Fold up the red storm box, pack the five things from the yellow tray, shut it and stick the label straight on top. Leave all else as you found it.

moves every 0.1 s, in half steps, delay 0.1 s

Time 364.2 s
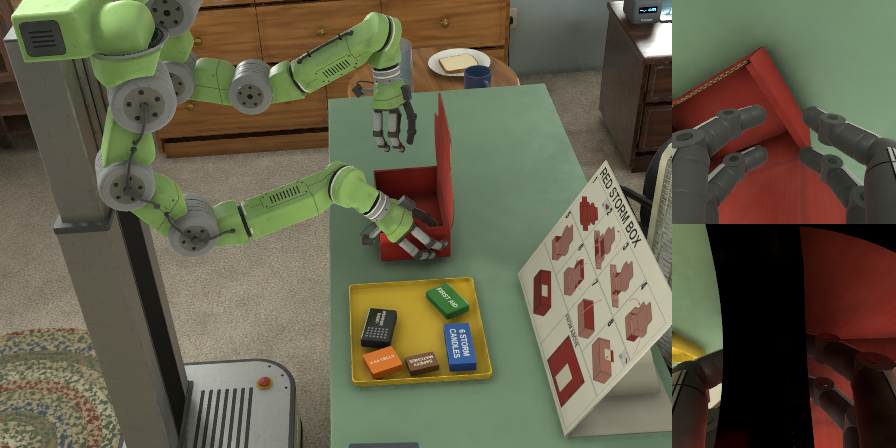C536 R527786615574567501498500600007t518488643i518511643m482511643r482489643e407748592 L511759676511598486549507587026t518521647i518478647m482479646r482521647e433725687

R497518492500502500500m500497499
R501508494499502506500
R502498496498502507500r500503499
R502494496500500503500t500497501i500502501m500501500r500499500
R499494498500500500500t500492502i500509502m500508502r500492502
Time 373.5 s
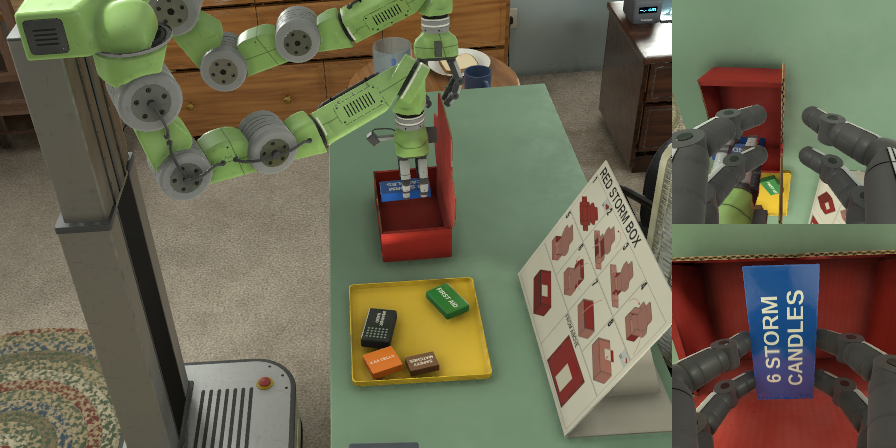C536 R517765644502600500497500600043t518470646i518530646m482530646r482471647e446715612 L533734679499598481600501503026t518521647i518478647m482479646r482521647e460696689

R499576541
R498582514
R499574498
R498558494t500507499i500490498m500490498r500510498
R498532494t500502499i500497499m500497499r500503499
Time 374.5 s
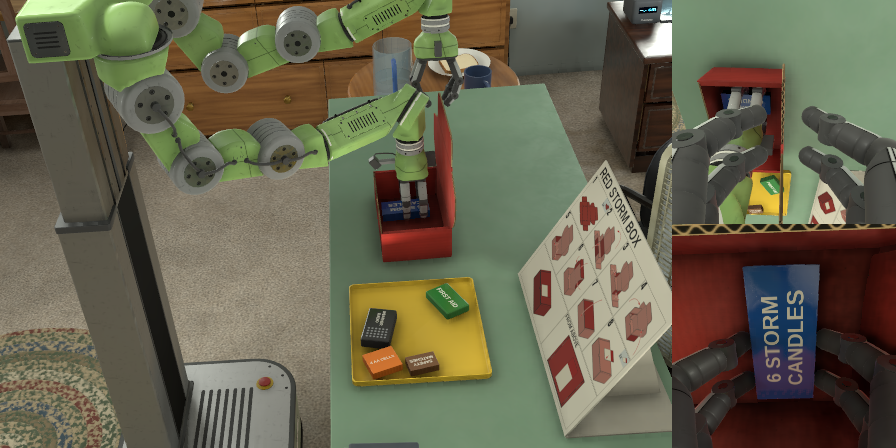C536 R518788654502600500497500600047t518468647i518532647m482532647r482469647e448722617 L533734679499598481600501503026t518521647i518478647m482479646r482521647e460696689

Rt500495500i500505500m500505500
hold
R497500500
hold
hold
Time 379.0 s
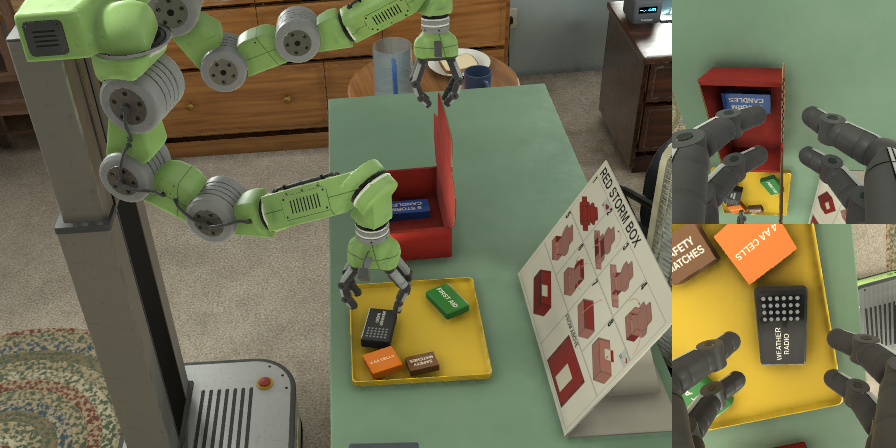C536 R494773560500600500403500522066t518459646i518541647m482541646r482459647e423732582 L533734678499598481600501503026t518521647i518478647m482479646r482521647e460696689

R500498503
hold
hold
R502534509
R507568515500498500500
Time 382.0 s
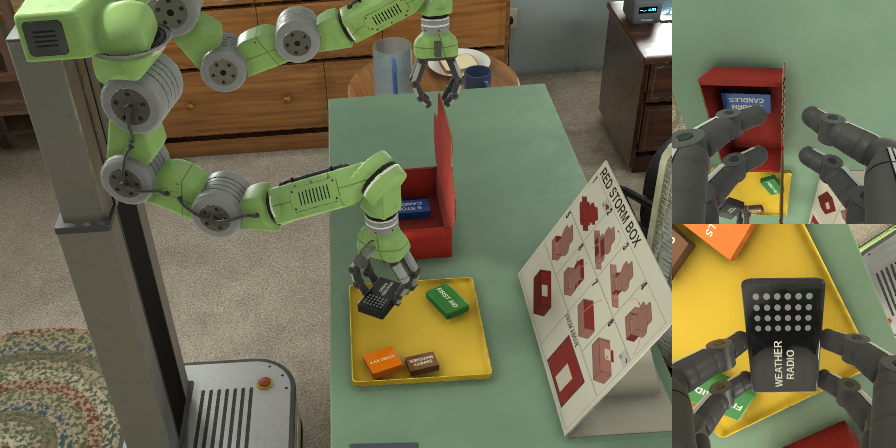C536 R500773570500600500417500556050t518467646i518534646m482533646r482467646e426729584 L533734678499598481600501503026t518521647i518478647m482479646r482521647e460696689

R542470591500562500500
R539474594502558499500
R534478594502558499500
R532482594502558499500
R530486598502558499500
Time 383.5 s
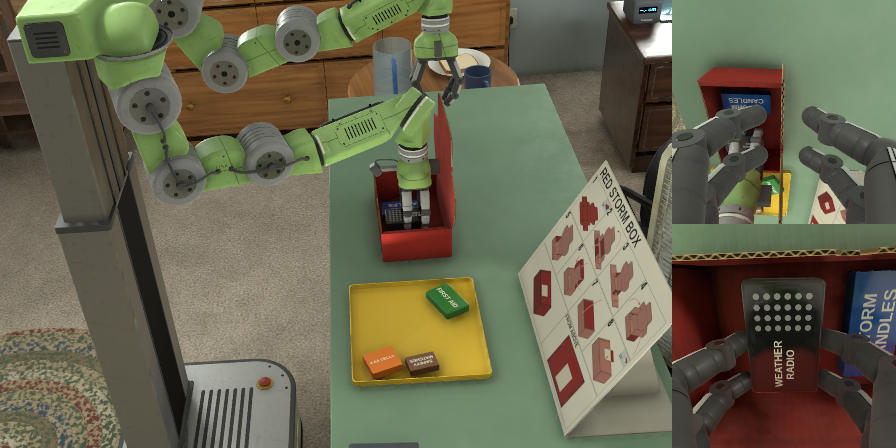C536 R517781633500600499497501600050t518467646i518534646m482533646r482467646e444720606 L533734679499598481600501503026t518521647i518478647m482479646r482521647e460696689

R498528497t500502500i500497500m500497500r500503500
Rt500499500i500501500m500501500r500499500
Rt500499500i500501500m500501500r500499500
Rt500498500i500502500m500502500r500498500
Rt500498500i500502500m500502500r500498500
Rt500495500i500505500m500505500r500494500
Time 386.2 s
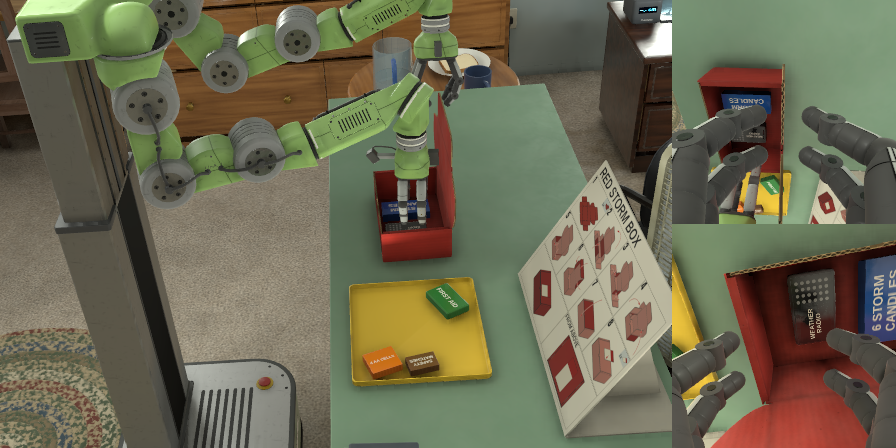C536 R516765620501600500516500599066t518459646i518541646m482541646r482459647e442713602 L533735679499598481600501503026t518521647i518478647m482479646r482521647e460696689

R501500393498568501500
R513510395498570501500
R526520399498570501500
R534526403498566501500
R542534410499564498500
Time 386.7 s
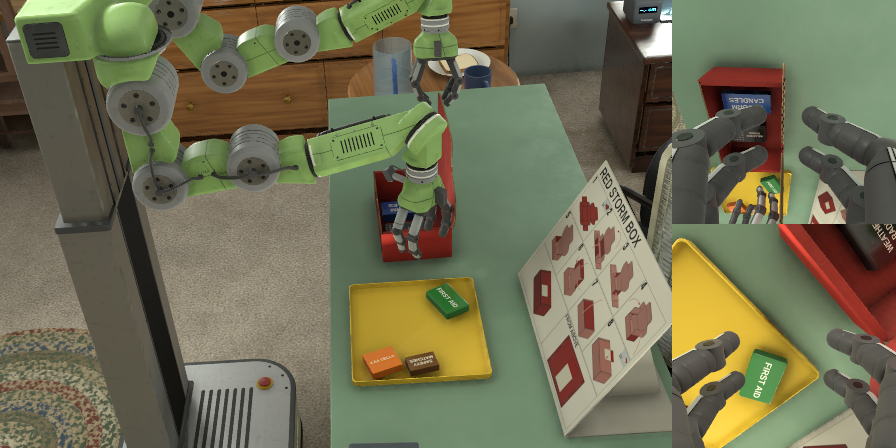C536 R520767593499600500569500572066t518459646i518541646m482541646r482459647e442711592 L533734679499598481600501503026t518521647i518478647m482479646r482521647e460696689

R544536419499558498500
R527524449499536498500
R509508483
hold
R498496504
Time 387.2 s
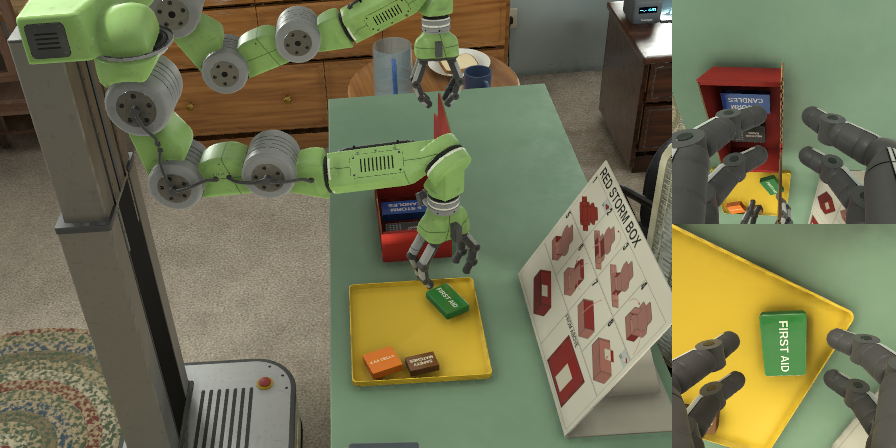C536 R527773579499600500589500545066t518459646i518541646m482541646r482459647e450711585 L534734678499598481600501503026t518521647i518478647m482479646r482521647e460696689

hold
R498498501
R497506500
R501538494
R503570490
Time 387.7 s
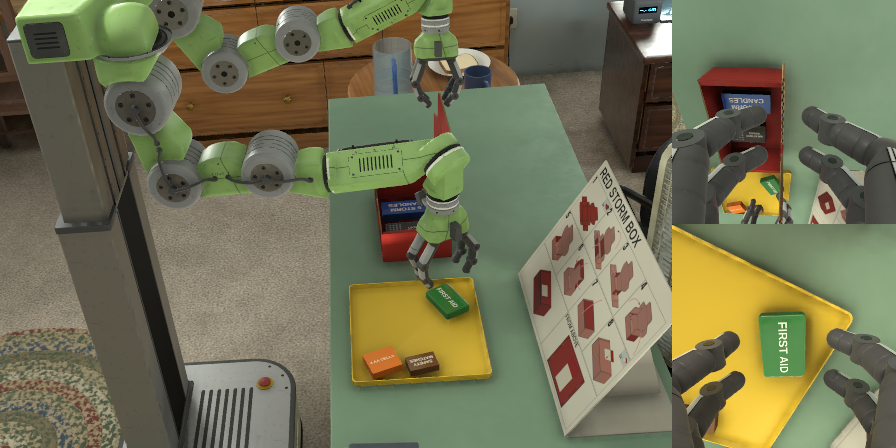C536 R527774579500600500589500545066t518459646i518541646m482541646r482459647e450711586 L533735679499598481600501503026t518521647i518478647m482479646r482521647e460696689

R502576493
R499560498
R497534500
hold
hold
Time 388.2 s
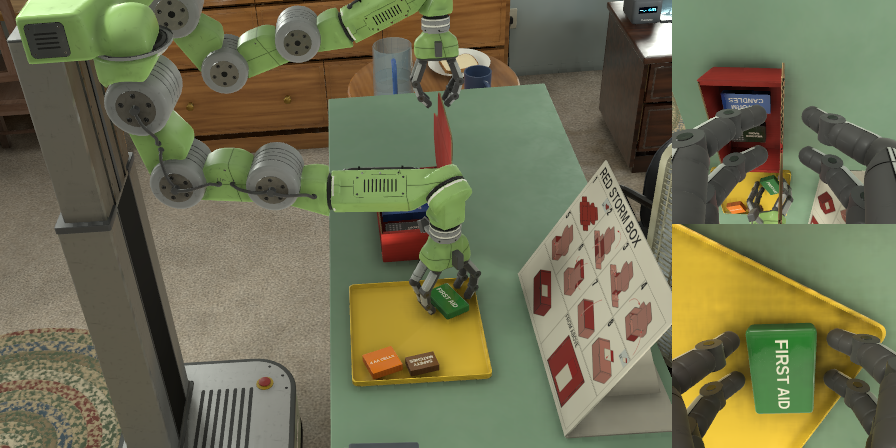C536 R528789578500600500589500546066t518459646i518541646m482541646r482459647e451717585 L533734678499598481600501503026t518521647i518478647m482479646r482521647e460696689

Rt500503500i500497500m500497500r500503500
Rt500505500i500495500m500495500r500505500
Rt500505500
Rt500505500i500495500m500495500r500505500
Rt500505500i500495500m500495500r500505500
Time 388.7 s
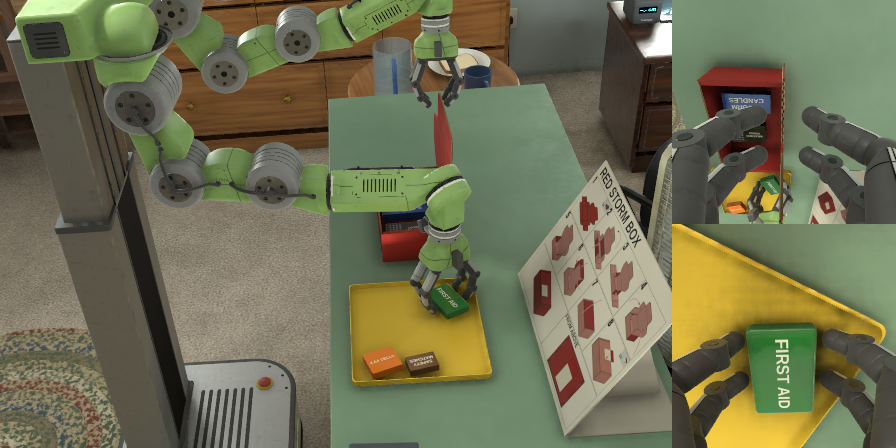C536 R528789578500600500589500546058t518463646i518537646m482537646r482463647e451718585 L533734679499598481600501503026t518521647i518478647m482479646r482521647e460696689

Rt500505500i500495500m500495500r500505500
Rt500505500i500495500m500495500r500505500
Rt500501500i500499500m500495500r500505500
Rt500502500i500497500m500497500r500503500
Rt500505499i500491499m500492499r500508499
Rt500509498i500486497m500487497r500513497
Rt500510498i500486497m500486497r500514497
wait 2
R498468501500498500500
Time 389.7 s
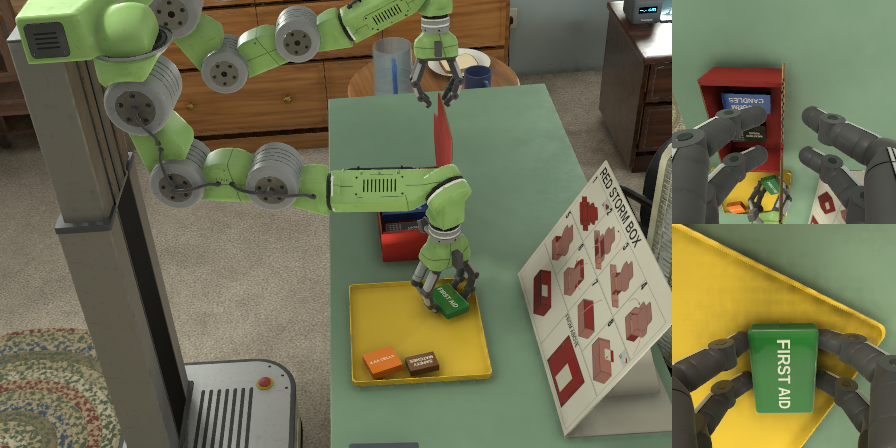C536 R528789578500600500589500546047t518468646i518532646m482531646r482468647e451718585 L533734679499598481600501503026t518521647i518478647m482479646r482521647e460696689

R495438504500490500500
R489424519500462500500
R479430539500432500500
R472436562500418500500
R466444577500420500500
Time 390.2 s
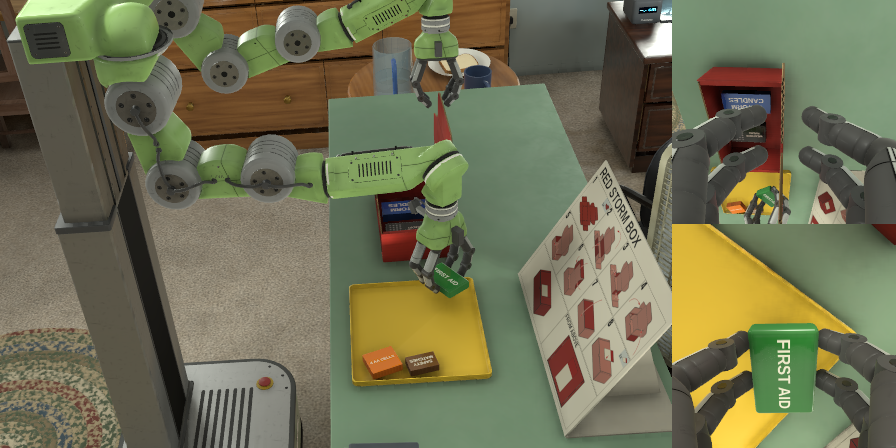C536 R526776582500600500575500566047t518469646i518532646m482531646r482468647e448714587 L533734678499598481600501503026t518521647i518478647m482479646r482521647e460696689

R461456588498424501500
R463464594500426503500
R467476598501426502500
R471484600501430502500
R474492601501454502500
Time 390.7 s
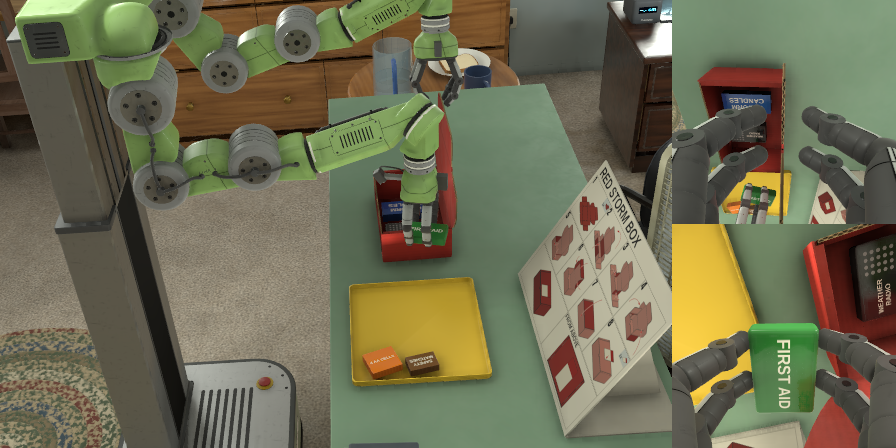C536 R518765604501600500517500599047t518469646i518532646m482531646r482468647e441712595 L533734679499598481600501503026t518521647i518478647m482479646r482521647e460696689

R481496603
R483500603
R485502602
R485504602
R487508601
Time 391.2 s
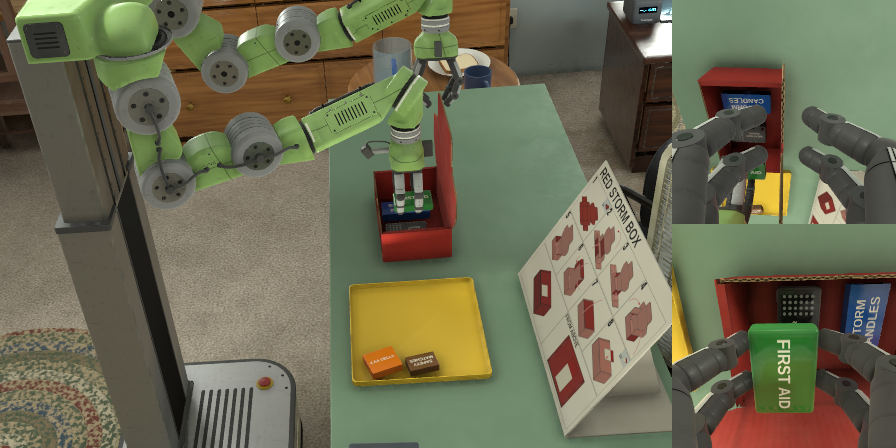C536 R513765630500600500497500600047t518469646i518532646m482531646r482468647e440711605 L533734679499598481600501503026t518521647i518478647m482479646r482521647e460696689

R490518596
R493534586
R494558558
R495574529
R496572508
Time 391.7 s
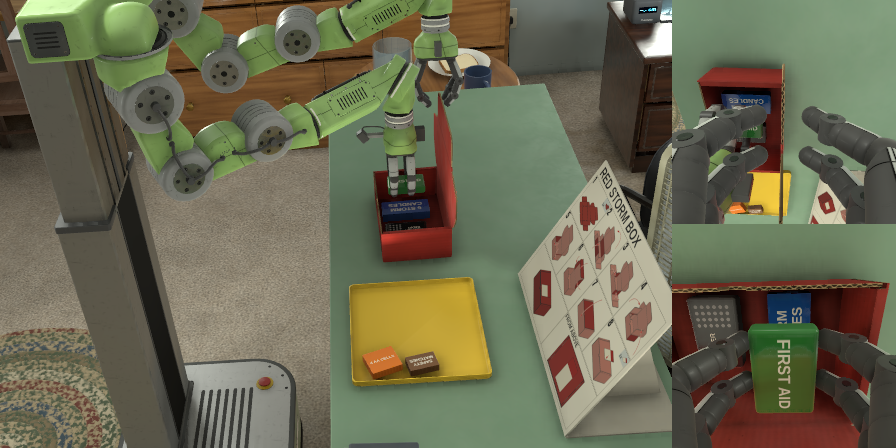C536 R511772653499600500497500600047t518469646i518532646m482531646r482468647e444712615 L533734679499598481600501503026t518521647i518478647m482479646r482521647e460696689

R499554498t500507499i500490498m500490498r500510498
R499530496t500502500i500497500m500497500r500504500
Rt500499500i500501500m500501500r500499500
Rt500499500i500501500m500501500r500499500
Rt500498500i500502500m500502500r500498500
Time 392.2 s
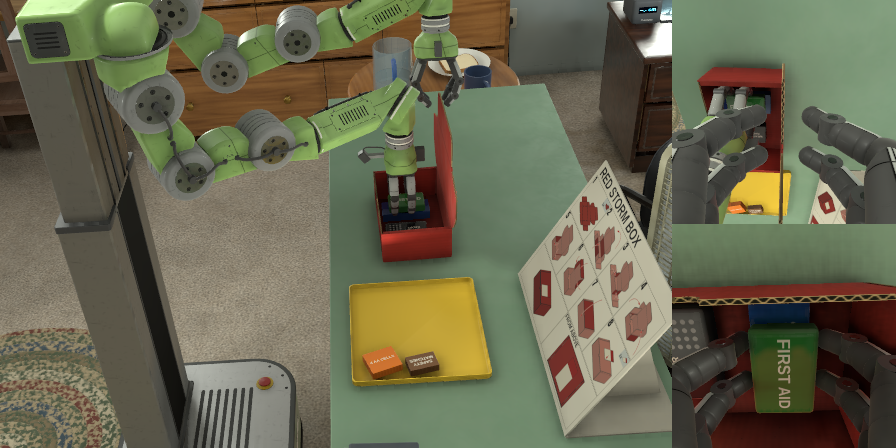C536 R511784654500600500497500600049t518468647i518533647m482532647r482467647e444717616 L533734679499598481600501503026t518521647i518478647m482479646r482521647e460696689

Rt500498500i500502500m500502500r500498500
Rt500495500i500505500m500506500r500495500
Rt500495500i500505500r500495500
Rt500496500
hold
hold
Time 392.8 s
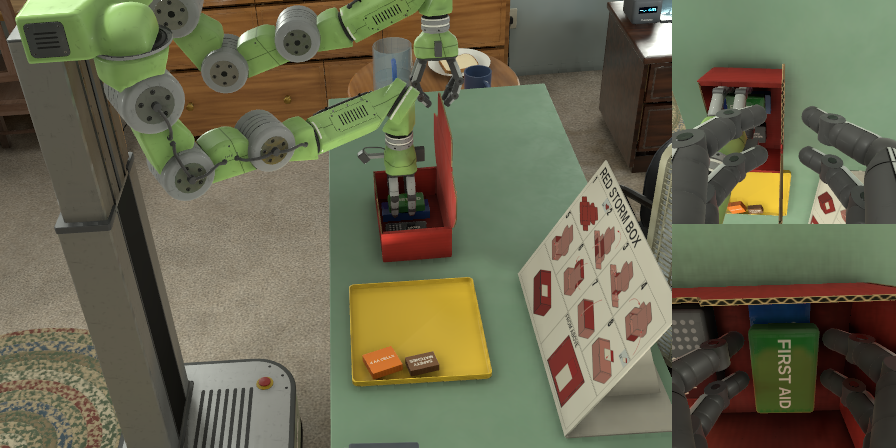C536 R511784654500600500497500600062t518461647i518539647m482539647r482461647e444717616 L533734679499598481600501503026t518521647i518478647m482479646r482521647e460696689

hold
R498460497
R497422492
R500406470
R500420444498498501500
R505446418498496501500
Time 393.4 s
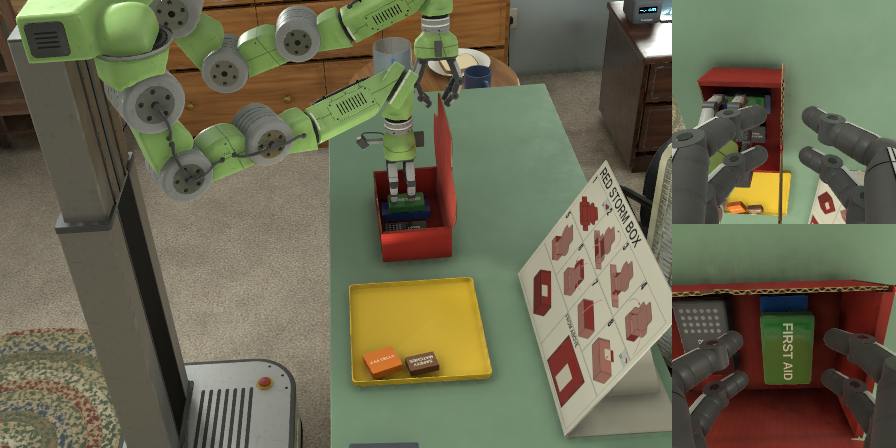C536 R511772652500600501497499600062t518461647i518539647m482539647r482461647e443712614 L533734679499598481600501503026t518521647i518478647m482479646r482521647e460696689

R511472399500494500500
R512490387
R514494386498496501500t500503500i500497500m500497500r500503500
R511494389498496501500t500505500i500495500m500495500r500505500
R509496390500494500500t500505500
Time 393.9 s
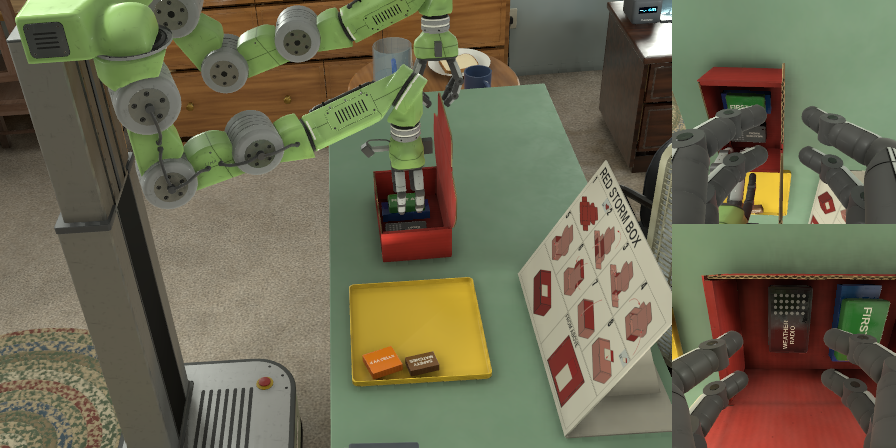C536 R514765627500600501493499600061t518461647i518539647m482539647r482461647e441711603 L533734679499598481600501503026t518521647i518478647m482479646r482521647e460696689

R506498390499494498500t500505500i500495500m500495500r500505500
R503500389497494500500t500504499i500494499m500494499r500506499
R501502389t500502500i500498500m500498500r500502500
R499504390500496500500
R499506390500494500500r500499500
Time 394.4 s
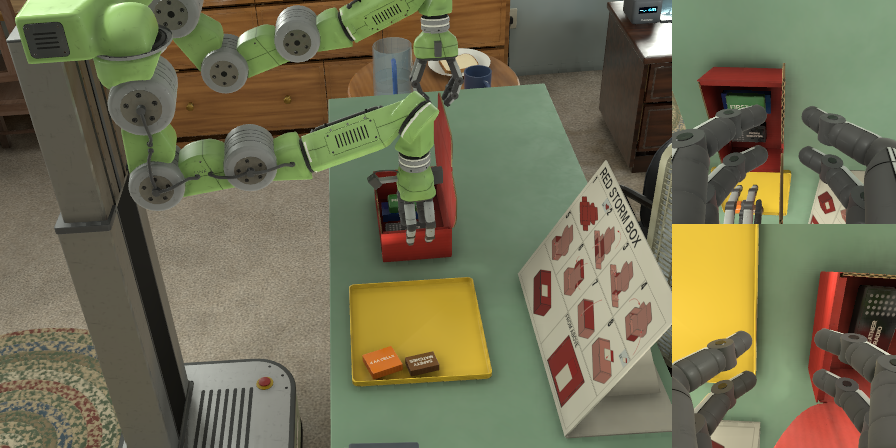C536 R516765599500600500488500599047t518468646i518531646m482531646r482469647e439713593 L533734679499598481600501503026t518521647i518478647m482479646r482521647e460696689

R497506391497494500500
R496508390497496500500
R495512391499496498500
R495514391499494498500
R493516392497494500500
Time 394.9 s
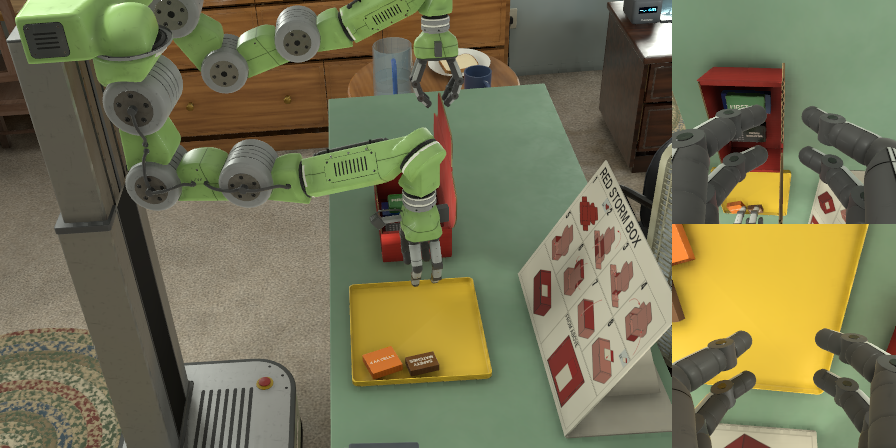C536 R516767571500600501484499599048t518468647i518532647m482532647r482468647e440715583 L533734679499598481600501503026t518521647i518478647m482479646r482521647e460696689

R493516392497496500500
R491518393500496500500
R489520393500494500500
R486520403
R490514437
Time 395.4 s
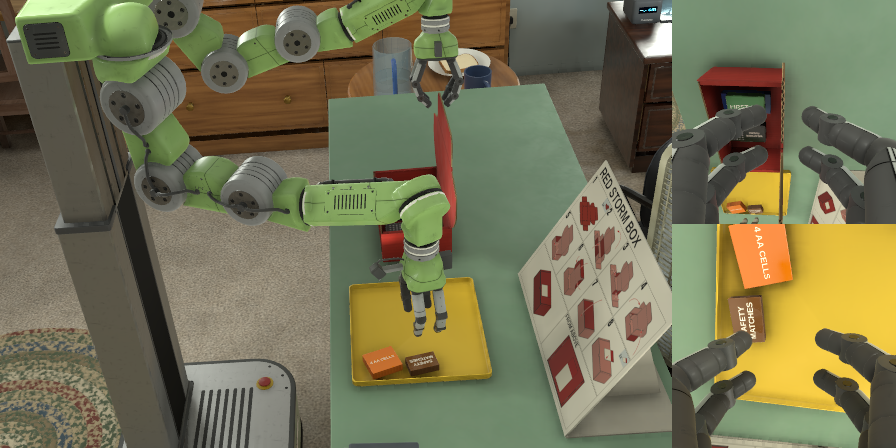C536 R514772542499600501479499598048t518468647i518532647m482532647r482468647e443716571 L533734678499598481600501503026t518521647i518478647m482479646r482521647e460696689

R495504476
hold
hold
hold
R500498503499498498500
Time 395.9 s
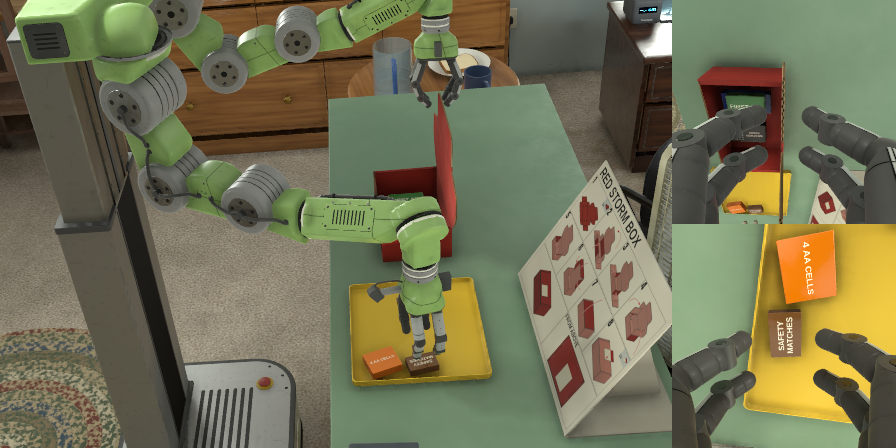C536 R513774534500600501478499598048t518468647i518532647m482532647r482468647e444717568 L533734678499598481600501503026t518521647i518478647m482479646r482521647e460696689

R500514503
R502544506500498500500
R503560508500498500500
R501554504
R498536507
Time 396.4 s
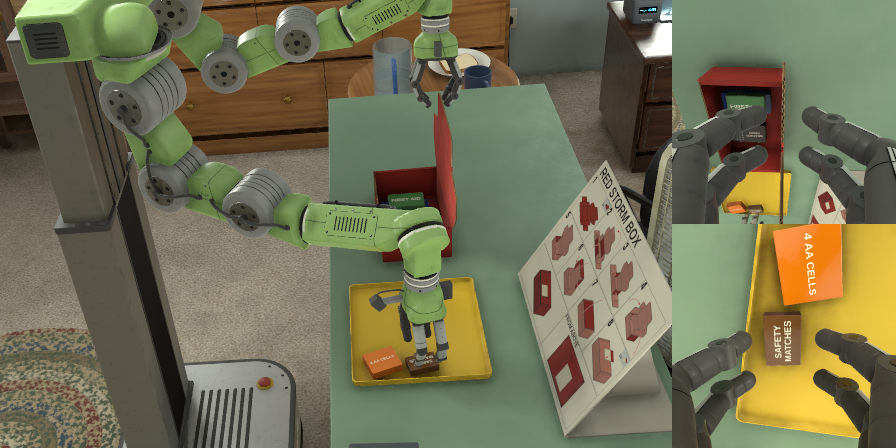C536 R514782535500600500477500597048t518468647i518532647m482532647r482468647e444720568 L533734678499598481600501503026t518521647i518478647m482479646r482521647e460696689

R493516518
R492502529
R490496533
R493504523
R497514502
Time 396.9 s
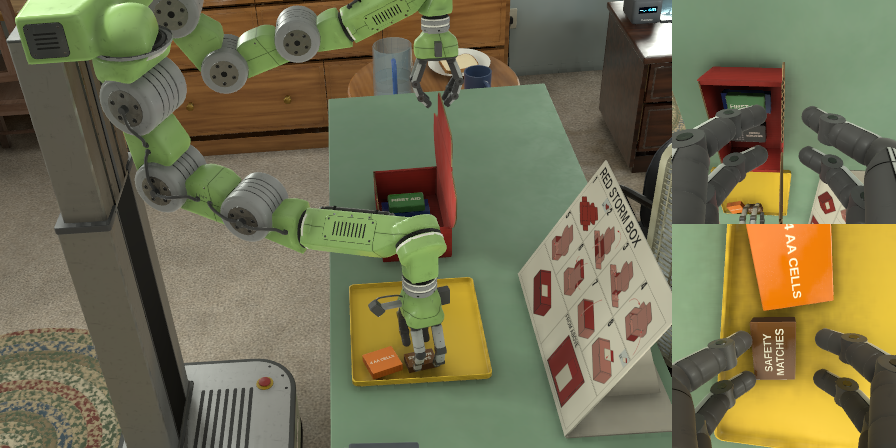C536 R513786540500600500476500597048t518468647i518532647m482532647r482468647e442724571 L533734678499598481600501503026t518521647i518478647m482479646r482521647e460696689

R500518493
R500510493
hold
hold
Rt500505500i500495500m500495500r500505500
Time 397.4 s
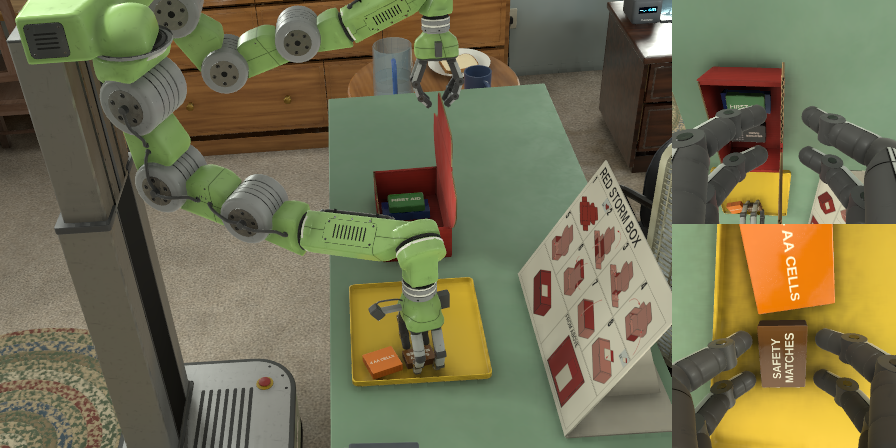C536 R513789539500600500477500597048t518468647i518532647m482532647r482468647e442724571 L533734678499598481600501503026t518521647i518478647m482479646r482521647e460696689

hold
Rt500505500i500495500m500495500r500505500
Rt500505500i500495500m500495500r500505500
Rt500505500i500495500m500495500r500505500
Rt500505500i500495500m500495500r500505500
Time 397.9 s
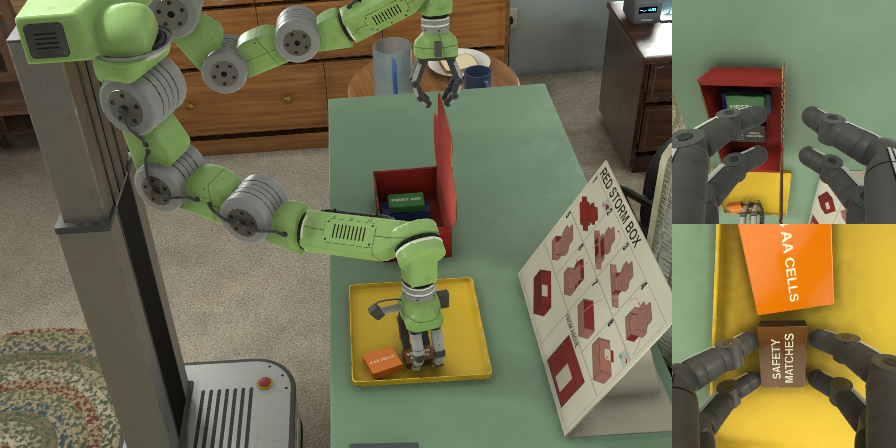C536 R513789539500600500477500597037t518474647i518527647m482527647r482473647e442724571 L533734678499598481600501503026t518521647i518478647m482479646r482521647e460696689

Rt500501500i500499500m500498500r500501500
Rt500504498i500494498m500495498r500505498
Rt500508498i500489497m500489497r500510497
Rt500510496i500485495m500486495r500514495
Rt500510497r500513496
Rm500487496
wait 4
R498498504
hold
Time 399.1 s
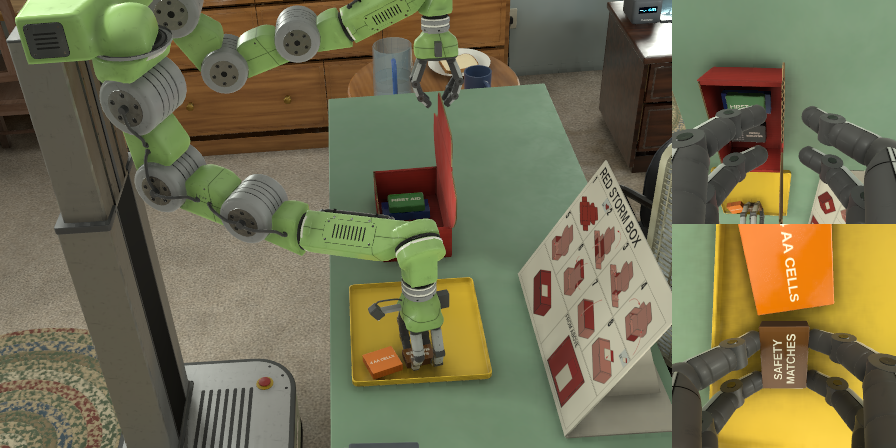C536 R513789539500600500477500597031t518477646i518524646m482523646r482476646e442725571 L533734678499598481600501503026t518521647i518478647m482479646r482521647e460696689

hold
hold
R498464501
R499430508500502500500
R501418537500506500500
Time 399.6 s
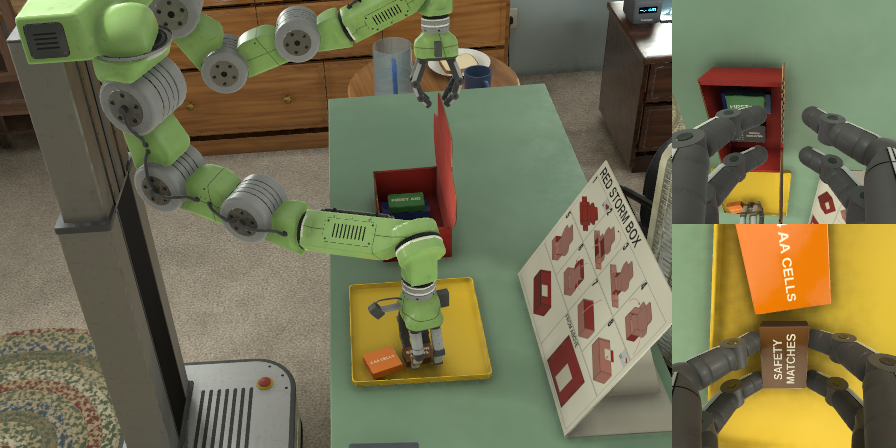C536 R513787540500600500477500597031t518477646i518524646m482523646r482476646e442724571 L533734678499598481600501503026t518521647i518478647m482479646r482521647e460696689

R502428572500510500500
R503444596500512500500
R504456608501510502500
R505468612501508502500
R505474615501508502500
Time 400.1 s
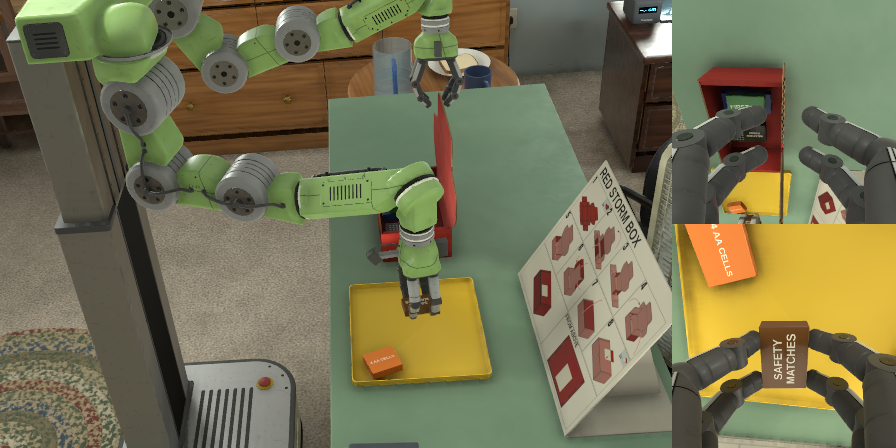C536 R514771557501600500484500599031t518477646i518524646m482523646r482476646e440717578 L533734679499598481600501503026t518521647i518478647m482479646r482521647e460696689

R503480613501508502500
R502482612501508502500
R501484613501506502500
R500488616502506499500
R501490613502508499500
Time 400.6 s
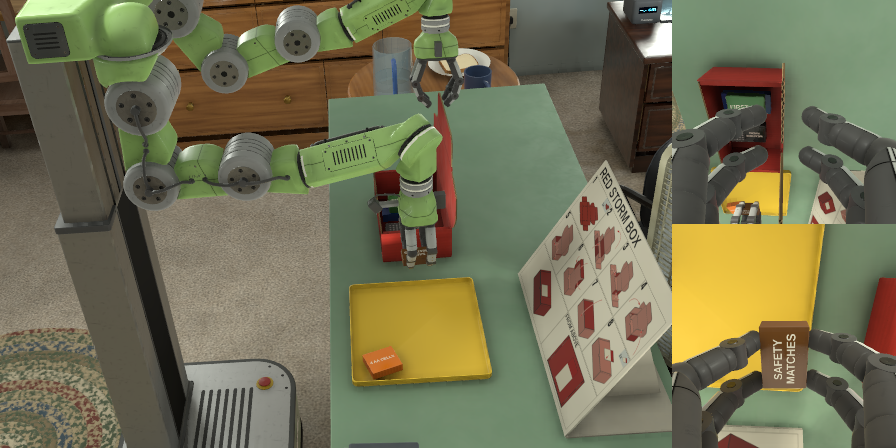C536 R516765586500600499491501600031t518477646i518524646m482523646r482476646e439713589 L533734678499598481600501503026t518521647i518478647m482479646r482521647e460696689

R499492614503508500500
R495494612501506502500
R491500613500504500500
R487514608
R487528601
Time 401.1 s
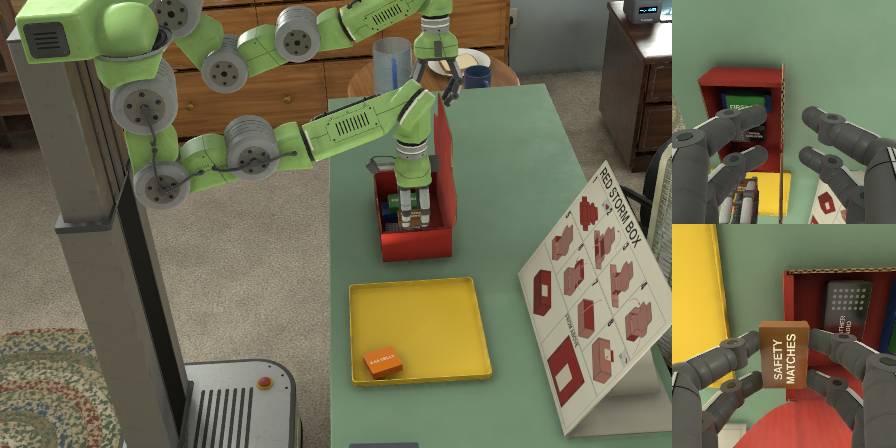C536 R515764615500600499496501600031t518477646i518524646m482523646r482476646e440710599 L533734679499598481600501503026t518521647i518478647m482479646r482521647e460696689

R489558571
R493580540
R497580512
R498560501t500507498i500490497m500490497r500510497
R498534497t500502499i500496499m500497499r500503499e502526499 Le503498500
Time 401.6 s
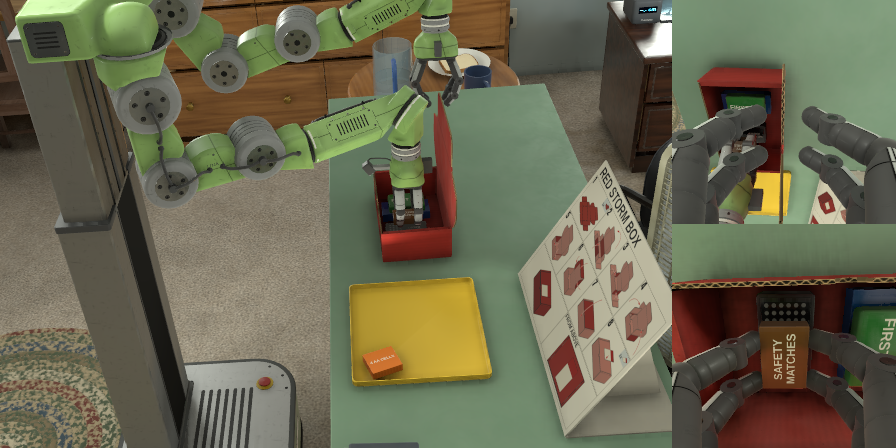C536 R513779632499600499497501600031t518477646i518524646m482523646r482476646e441715605 L533734679499598481600501503026t518521647i518478647m482479646r482521647e460696689

Rt500499500i500501500m500501500r500499500
R499500498502500499500t500499500i500501500m500501500r500499500
Rt500498500i500502500m500502500r500498500
Rt500498500i500502500m500502500r500498500
Rt500494500i500505500m500505500r500494500
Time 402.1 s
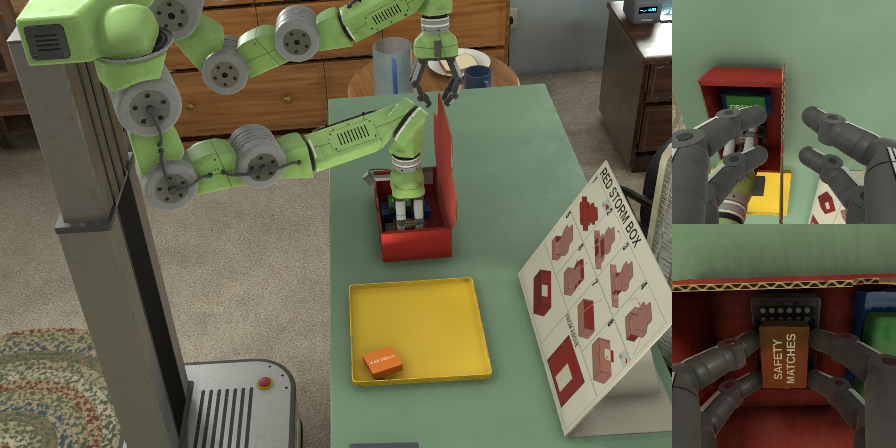C536 R514784632500600500497500600035t518475647i518526646m482526646r482474646e441719605 L533734679499598481600501503026t518521647i518478647m482479646r482521647e460696689

Rm500505500r500495500
Rt500496500
hold
Rt500499500m500501500
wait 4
R498498497
hold
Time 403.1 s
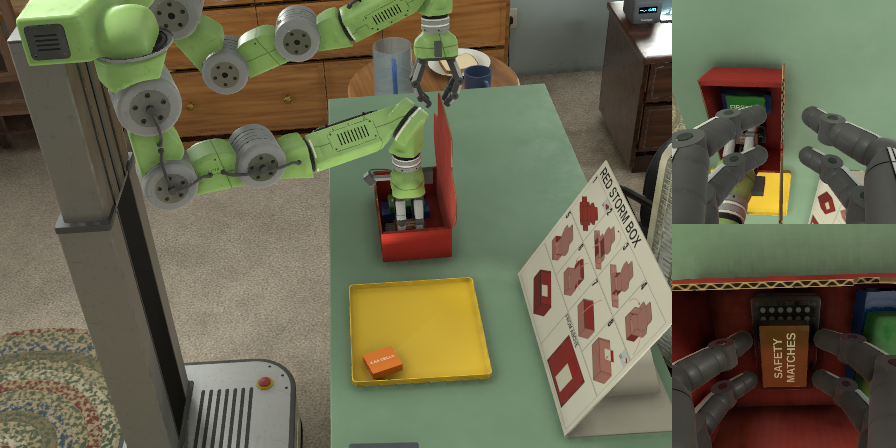C536 R514784632500600500497500600047t518469647i518531647m482531646r482469646e441719605 L533734679499598481600501503026t518521647i518478647m482479646r482521647e460696689

hold
hold
R497460500
R498422494
R500406470500506500500
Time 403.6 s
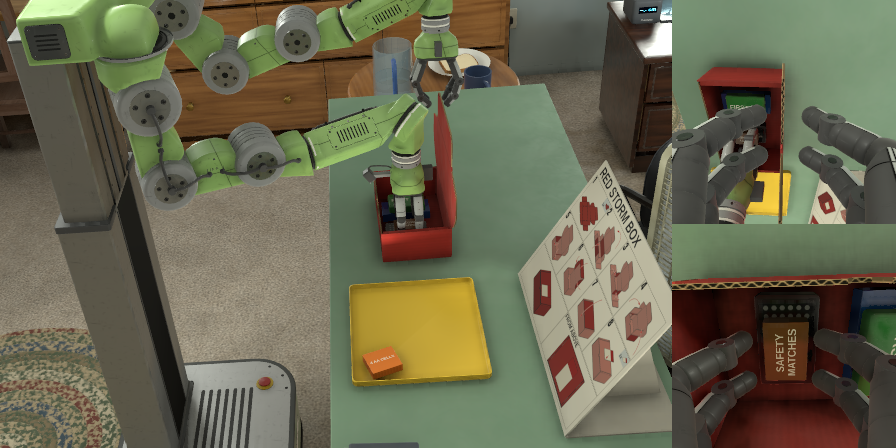C536 R514779632500600500497500600047t518469647i518531647m482531646r482469646e441718605 L533735679499598481600501503026t518521647i518478647m482479646r482521647e460696689

R499420443500512500500t500497500i500503500m500503500r500497500
R506444415500524500500t500492500i500509500m500509500r500491500
R509470397498534501500t500489500i500511500m500511500r500489500
R509492387500540503500i500509500m500509500
R504498386500542500500
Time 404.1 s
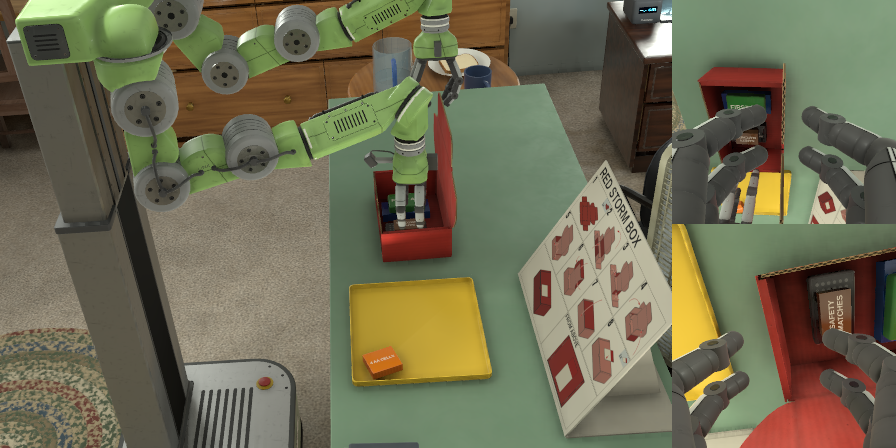C536 R515764613500600500516500599064t518460647i518539647m482539647r482460646e439710599 L533734679499598481600501503026t518521647i518478647m482479646r482521647e460696689

R495500388500544500500
R488500389498544501500
R482502388498544501500
R479506390497544500500
R475508391499544498500
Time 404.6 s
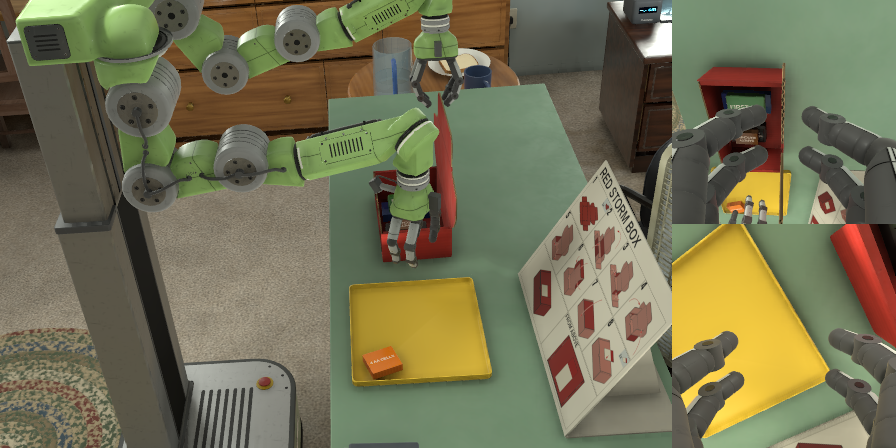C536 R514765584500600501552500585069t518457647i518542647m482542646r482458646e437709589 L533734679499598481600501503026t518521647i518478647m482479646r482521647e460696689

R471508393499542498500
R465512396498542501500
R461514396498542501500
R456518400498540501500
R452520401499540498500
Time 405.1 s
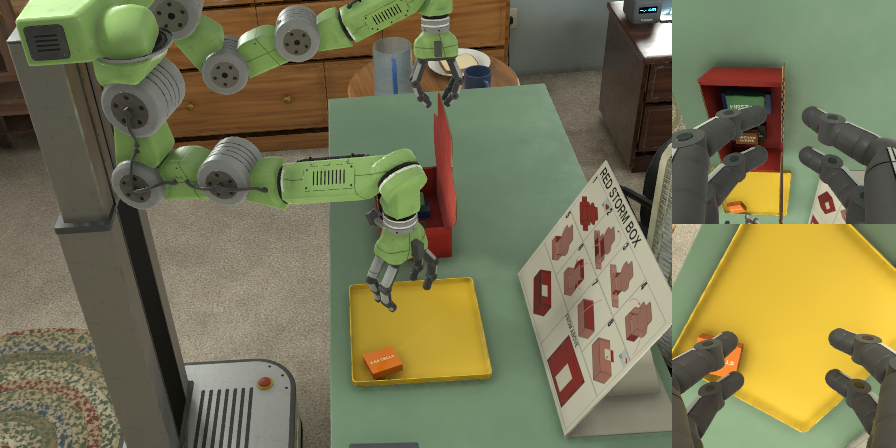C536 R506768556500600501580500559069t518457647i518542647m482542646r482458646e432710580 L533734678499598481600501503026t518521647i518478647m482479646r482521647e460696689

R447526404498540501500
R449524413498536501500
R466516446498522501500
hold
hold
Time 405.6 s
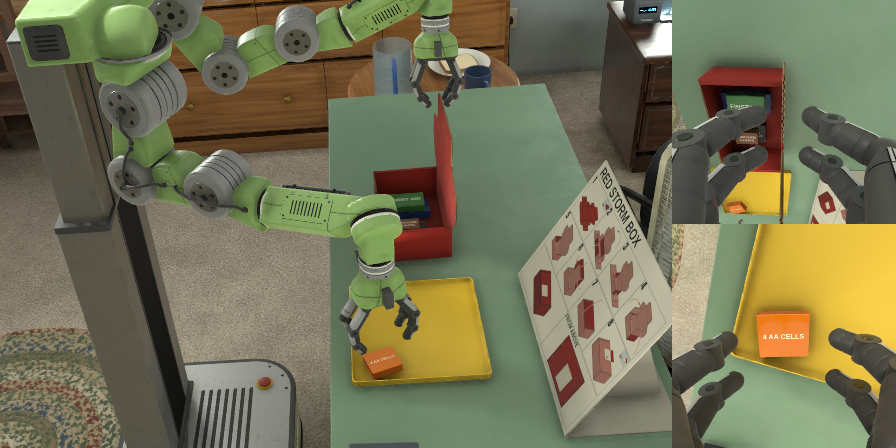C536 R495773536500600501594500535069t518457647i518542647m482542646r482458646e428713574 L533734678499598481600501503026t518521647i518478647m482479646r482521647e460696689

hold
hold
hold
hold
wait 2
R498530504
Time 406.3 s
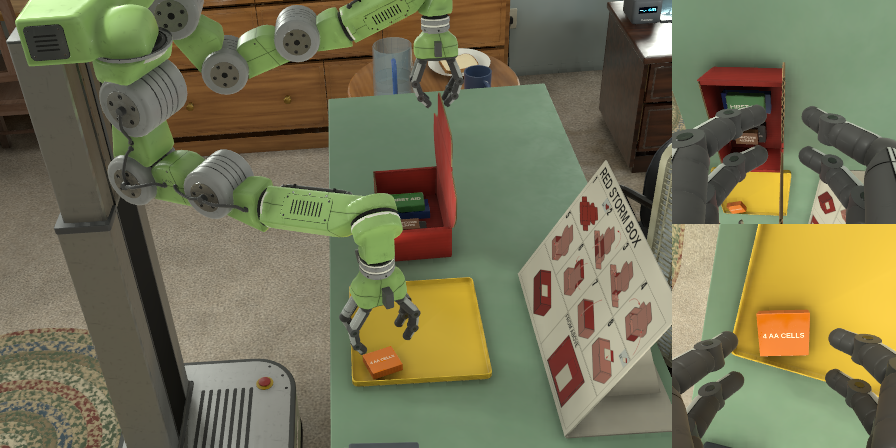C536 R495773537499600500594500535069t518457647i518542647m482542646r482458646e428713574 L533734678499598481600501503026t518521647i518478647m482479646r482521647e460696689

R498560504
R497566502
R498548501
R505526504
R513508507
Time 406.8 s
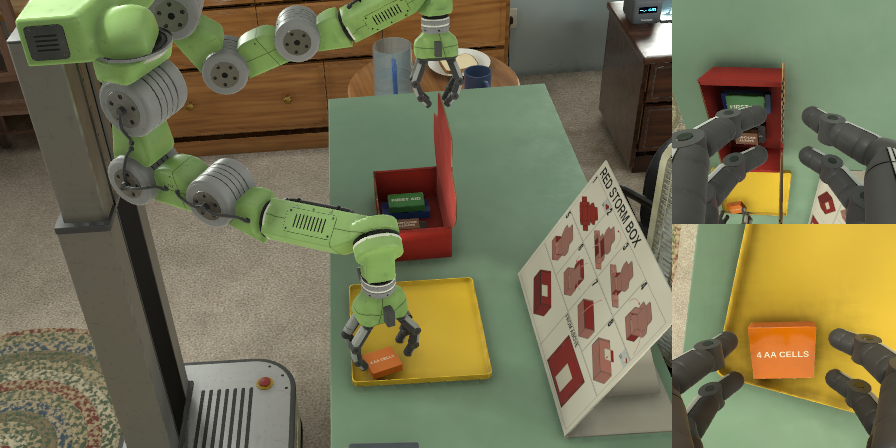C536 R495785537499600500594501535069t518457647i518542647m482542646r482458646e428718574 L533734678499598481600501503026t518521647i518478647m482479646r482521647e460696689

R520498510
R517500509
R505510504
R490518497
R488516497
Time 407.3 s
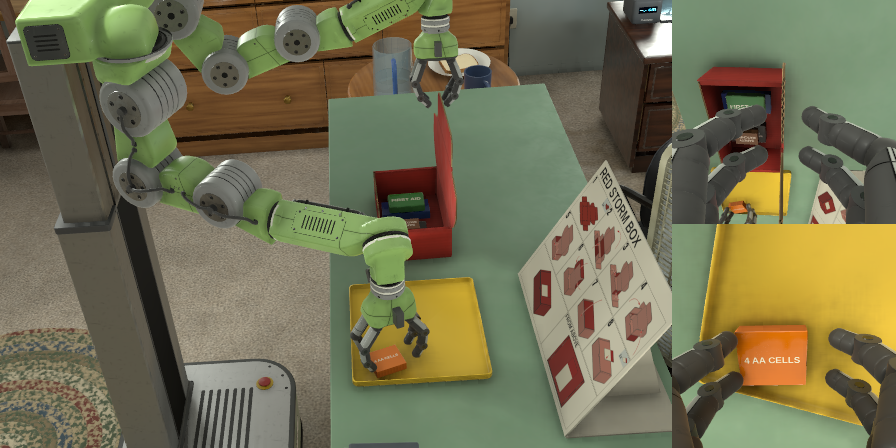C536 R499787538499600500594501535070t518457647i518542647m482542646r482457646e431718573 L533734678499598481600501503026t518521647i518478647m482479646r482521647e460696689

hold
hold
Rt500503500i500497500m500497500r500503500
Rt500505500i500495500m500495500r500505500
Rt500505500m500495500r500505500
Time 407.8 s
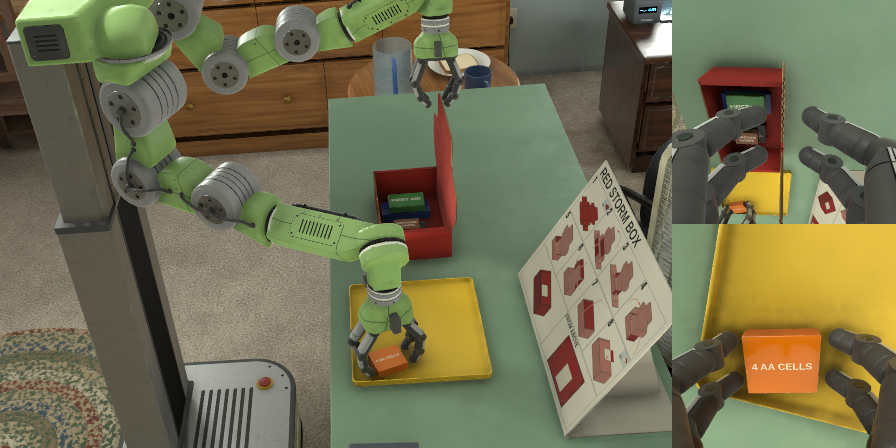C536 R498789538499600500594500535067t518458647i518541647m482541646r482458646e430719574 L533734678499598481600501503026t518521647i518478647m482479646r482521647e460696689

Rt500505500i500495500m500495500r500505500
Rt500505500i500495500m500495500r500505500
Rt500505500i500495500m500495500r500505500
Rt500505500i500495500m500495500r500505500
Rt500502500m500496500r500503500
Rt500506499i500491499m500491499r500508499
Rt500509498i500485497m500486497r500514498
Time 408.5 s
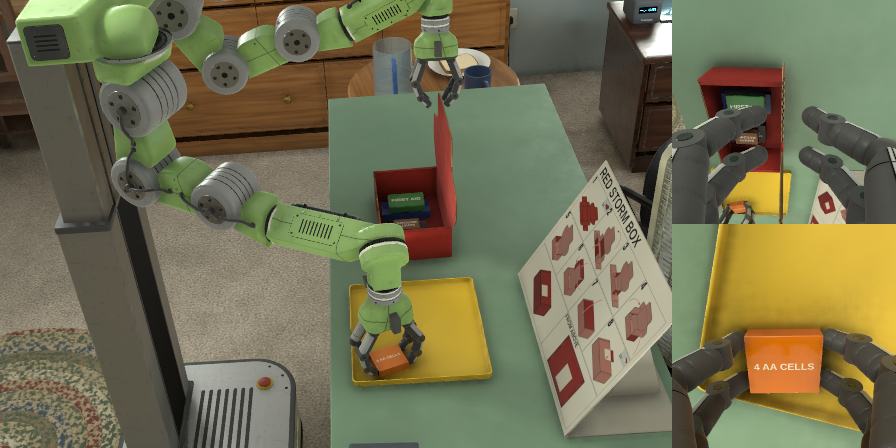C536 R498789538499600500594500535054t518465647i518535647m482535647r482465646e430719574 L533734678499598481600501503026t518521647i518478647m482479646r482521647e460696689

Rt500510498m500486497
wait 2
R497464502499496498500e498498501
R500432507499486498500
R511420534502462499500
R521428564501438502500
R528444589500434500500
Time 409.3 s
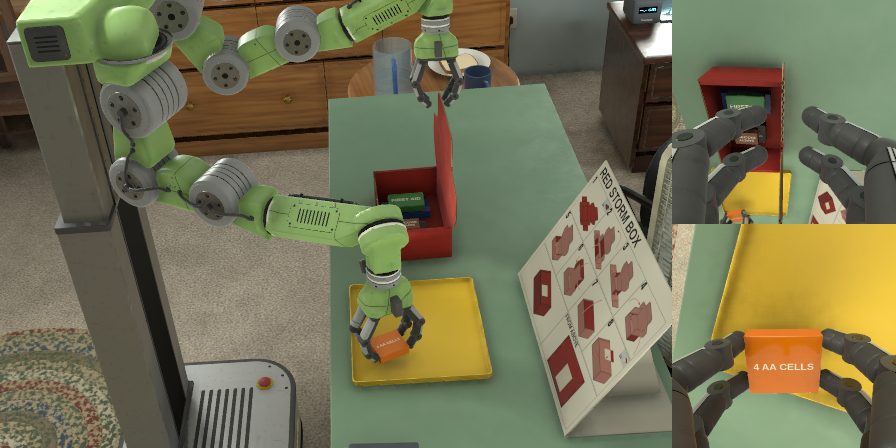C536 R499779540500600500589500546053t518465647i518535647m482534646r482465647e429717575 L533734678499598481600501503026t518521647i518478647m482479646r482521647e460696689

R532458601500442500500
R533468606500450500500
R531472607500454500500
R530478608503458500500
R528482609503460500500
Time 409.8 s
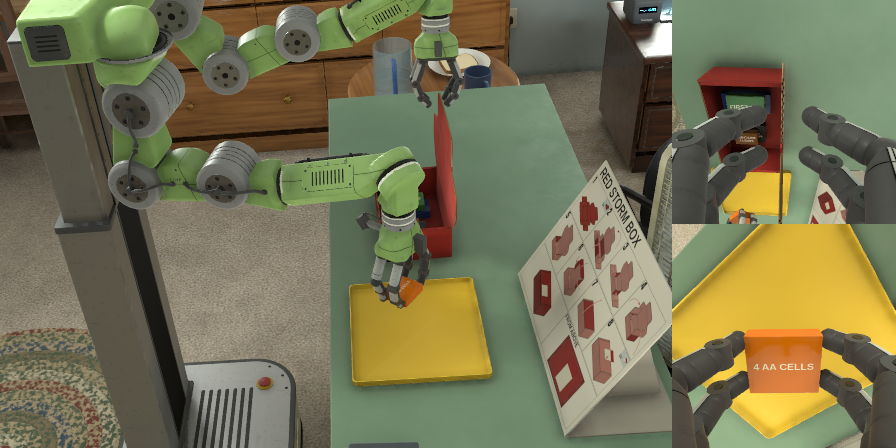C536 R507768565500600499555501583053t518465647i518535647m482534646r482465647e431713582 L533734679499598481600501503026t518521647i518478647m482479646r482521647e460696689

R525484609500460500500
R522486611500458500500
R519488611502458499500
R517490611502458499500
R509492611502460499500
